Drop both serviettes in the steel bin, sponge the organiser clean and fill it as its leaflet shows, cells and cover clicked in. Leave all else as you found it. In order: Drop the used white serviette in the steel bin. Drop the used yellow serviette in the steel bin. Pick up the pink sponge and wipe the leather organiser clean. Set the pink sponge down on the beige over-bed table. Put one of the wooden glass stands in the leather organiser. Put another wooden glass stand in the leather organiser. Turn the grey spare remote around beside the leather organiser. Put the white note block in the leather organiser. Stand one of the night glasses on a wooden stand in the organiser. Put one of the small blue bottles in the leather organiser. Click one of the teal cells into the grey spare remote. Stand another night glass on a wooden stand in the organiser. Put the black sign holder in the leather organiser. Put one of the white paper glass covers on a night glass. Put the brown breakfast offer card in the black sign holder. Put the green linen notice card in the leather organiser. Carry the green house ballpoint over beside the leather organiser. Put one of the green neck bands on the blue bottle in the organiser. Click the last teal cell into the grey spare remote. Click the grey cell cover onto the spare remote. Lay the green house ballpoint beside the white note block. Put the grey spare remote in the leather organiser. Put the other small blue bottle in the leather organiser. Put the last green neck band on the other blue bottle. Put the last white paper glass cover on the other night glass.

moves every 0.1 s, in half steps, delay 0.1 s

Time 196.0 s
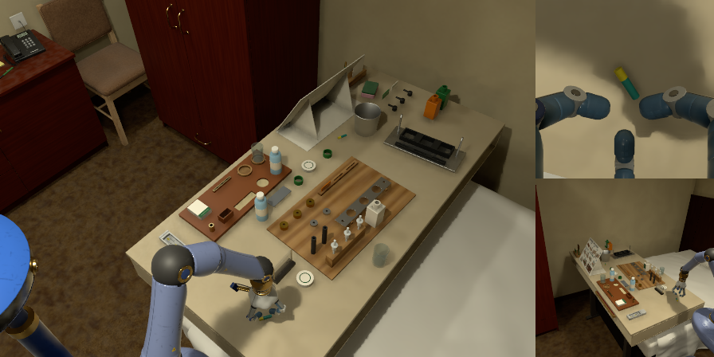C548 R482853420500600500570500571028t500478633i519511633m481511633e436730388

R499506498
R502506499500498500500
R502508499
R500508500
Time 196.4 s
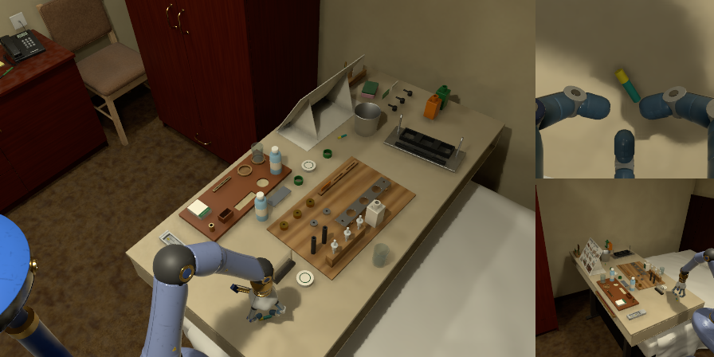C548 R482855419500600500570500572028t500478633i519511633m481511633e436731389

R500508500
R500508500500498500500
R500508500
R500508500
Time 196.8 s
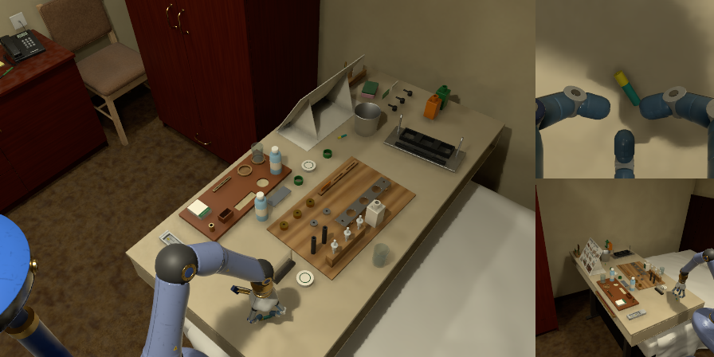C548 R482856420500600500569500572028t500478633i519511633m481511633e437732390

R500508500
R500508500
R500514500500498500500
R500522500
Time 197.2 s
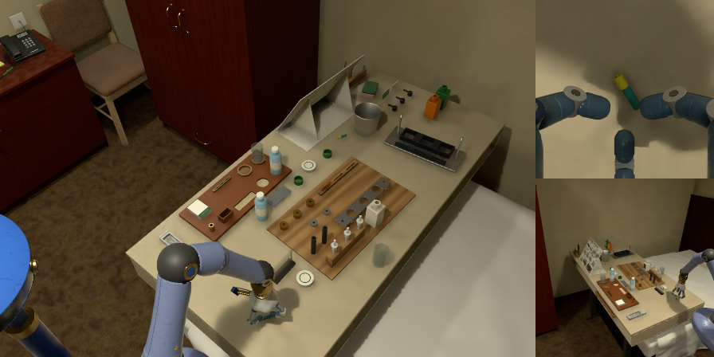C548 R482858420500600500569500573028t500478633i519511633m481511633e438733391

R500532500
R500538500
R499534498
R500522500503500501500
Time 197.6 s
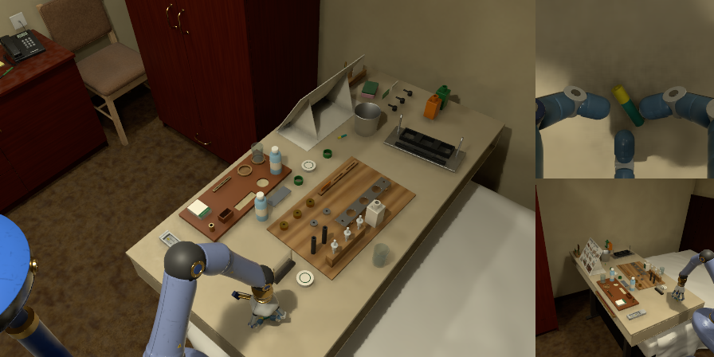C548 R482866420500600499568500573028t500478633i519511633m481511633e441736394

R499512498
hold
hold
hold
hold
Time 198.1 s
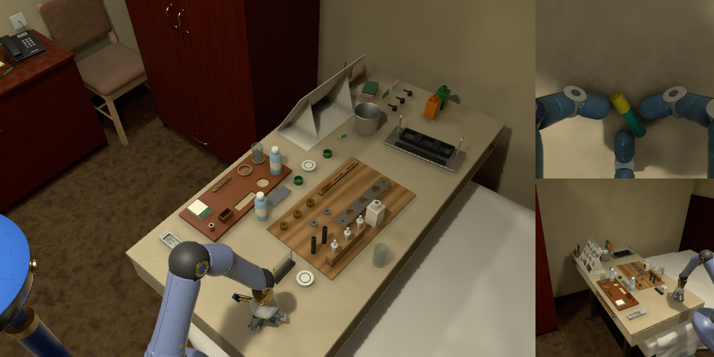C548 R482868419500600500568500573028t500478633i519511633m481511633e443738395

R500500500
R500502500
hold
R500502500
R500502500t500501500i499500500m501500500
Rt500505500i496498500m504498500
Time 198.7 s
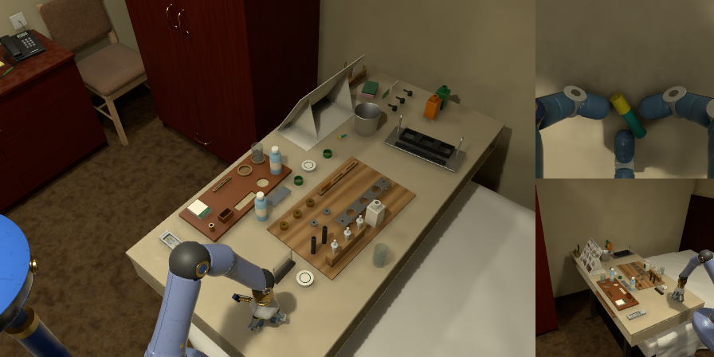C548 R482868419500600500568500573028t500478633i519511633m481511633e443738395

hold
R500502500t500504500i496498500m504498500
Rt500504500i496498500m504498500
Ri496498500m504498500
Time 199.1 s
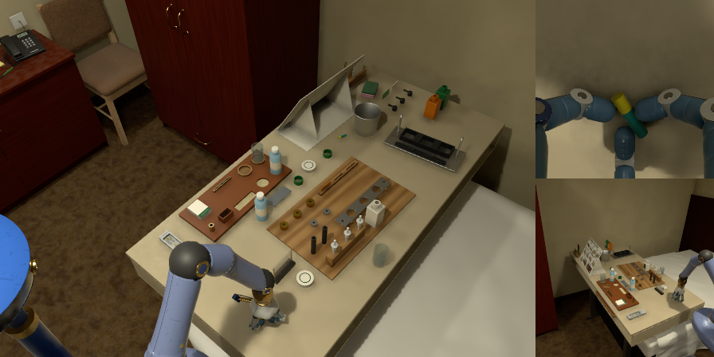C548 R482868419500600500568500573019t500483633i515509633m485509632e443738395

Rt500504500i496498500m504498500
Rt500504500i501500500m504498500
Rt500504500i501500500m504498500
Rt500505500m504498500
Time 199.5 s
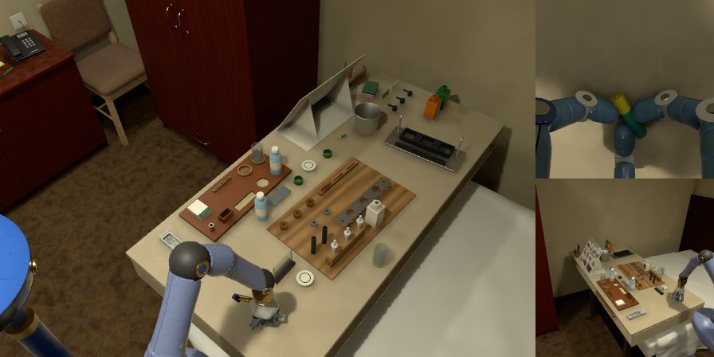C548 R482868419500600500568500573013t500487633i514508633m488507633e443738395

Rt500505500m504498500
Rt500505500m505498500
Rt500505500m505498500
Rt500505500m505497500
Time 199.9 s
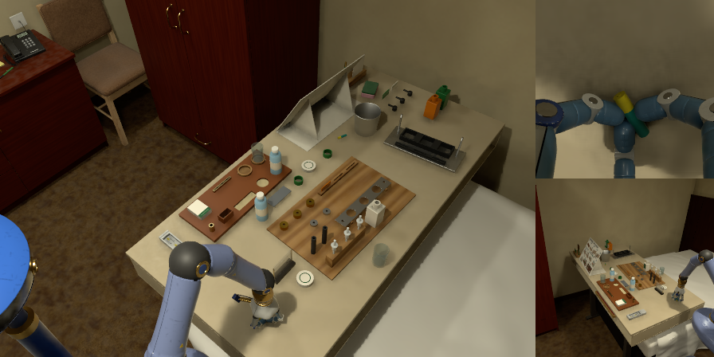C548 R482868419500600500568500573008t500491633i516509633m492505633e443738395

Rt500501499i498499499m502499499
R501502502t500502497i494497496m504498496
Rt500503497i494496496
Rt500504497i493496496m505498496
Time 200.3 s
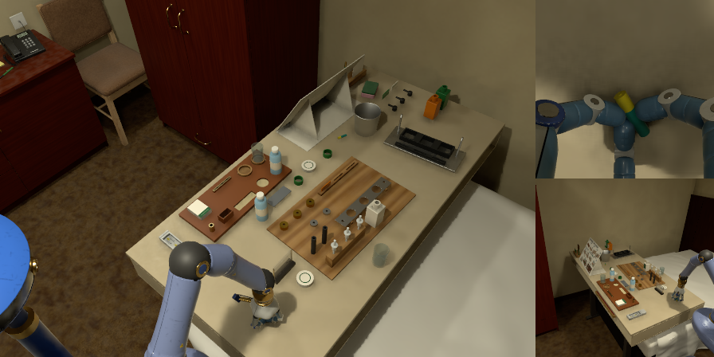C548 R482868419500600500568500573007t500492633i515509633m493504633e443738395

Ri494496497
R500500500
hold
Ri495497498m504498498
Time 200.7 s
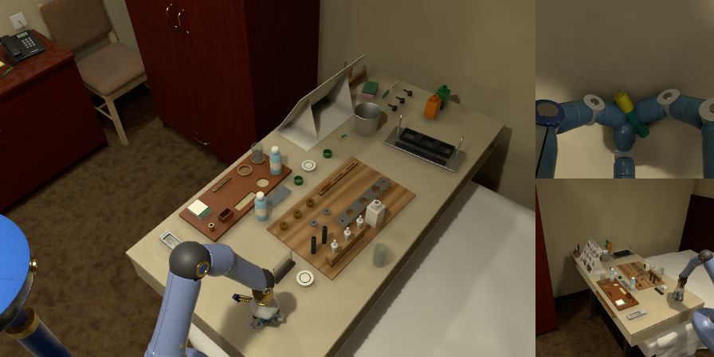C548 R482868419500600500568500573006t500492633i515509633m493504632e443738395

R500496500t500503499
R500492500
R493484505500502500500t500503498
R485474511500504500500
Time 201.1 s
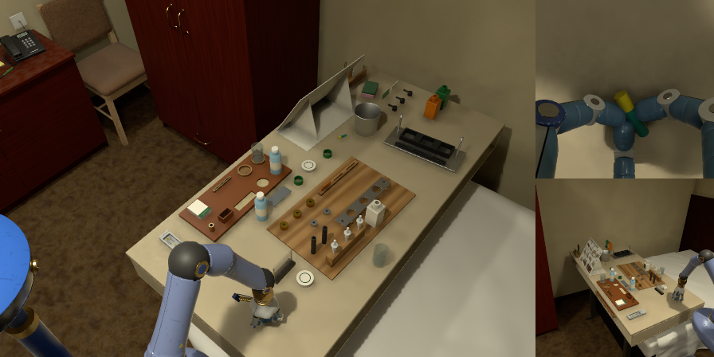C548 R482867420500600500568500573006t500492633i515509633m493503633e443737395

R469468524499510498500
R452466536497516499500
R435468552498522501500
R421470563500526500500m504498497
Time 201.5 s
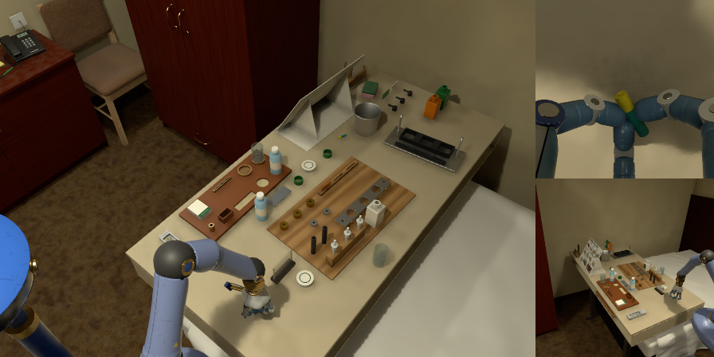C548 R474860426500600500575500566006t500492633i515509633m493503633e435734394

R412474569500528500500i495496497m505498497
R409480570500530500500t500504497i494496496m505498496
R409484572500530500500
R409486572501530502500e436518517
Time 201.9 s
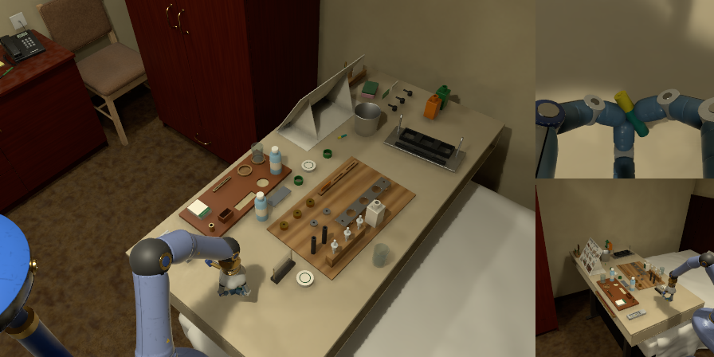C548 R455855441501600500587499549006t500492633i515509633m493503633e421734396

R409488572501530502500
R407492573500532500500
R409498572500532500500
R409500572500530500500
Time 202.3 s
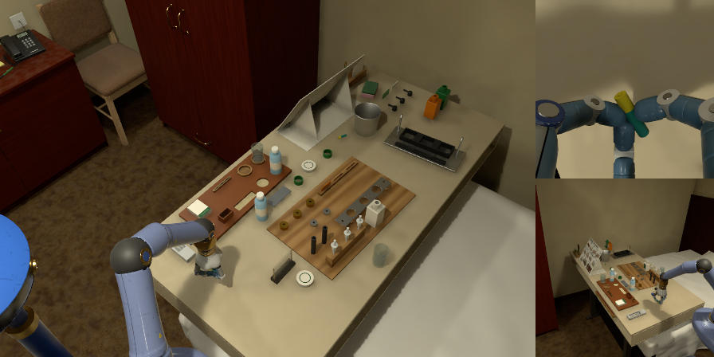C548 R436853457501600500596499527006t500492633i515509633m493504633e407739400

R407504573501530502500
R409508570501530502500
R410512570502530499500
R411514571502530499500
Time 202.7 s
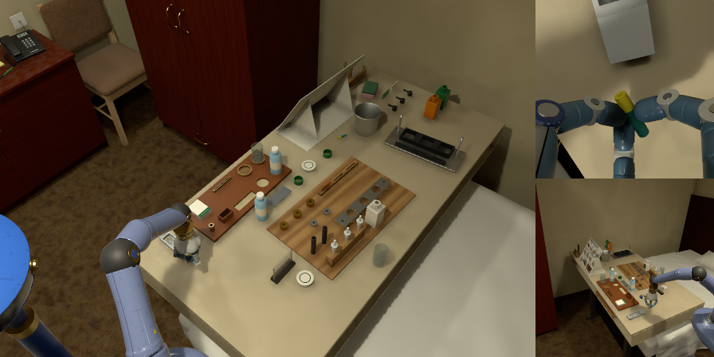C548 R416854473501600499600499505006t500492633i515509633m493504633e397748405

R419516564503528501500e464562529
R433516556501524502500e474560525
R450512541501518502500
R469508529503512501500
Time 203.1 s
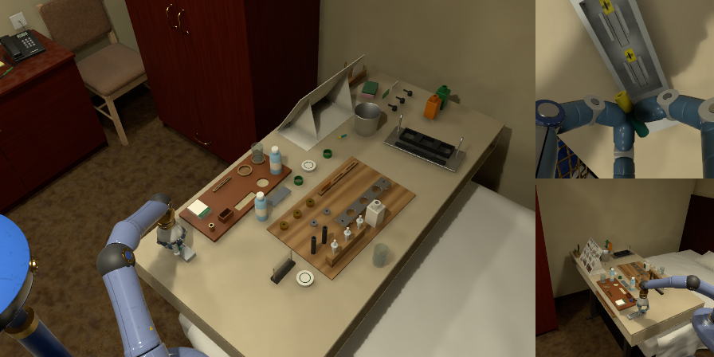C548 R399857486501600499599499486006t500492633i515509633m493504633e389762411

R485504515i495497497m504498497
Rt500503498i496497498
hold
hold
